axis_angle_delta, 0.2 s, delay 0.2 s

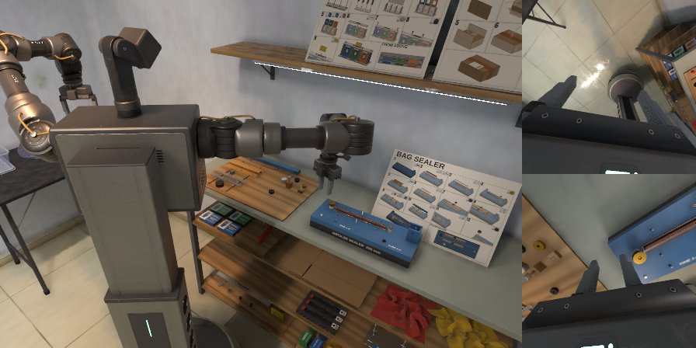R 300 -625 109, 0 0 -100, -84 -54 0, 38. L 534 381 358, 0 0 -100, 0 -100 0, 110. Base. Camera -819 -331 864, 86 -2 -52, -3 -100 -1

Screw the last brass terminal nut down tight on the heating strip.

right position: 7.2 2.4 -1.8; rotation: 0.01 0.01 1.00 17.3
left position: 0.0 0.0 0.0
base: 0.0 0.0 0.0
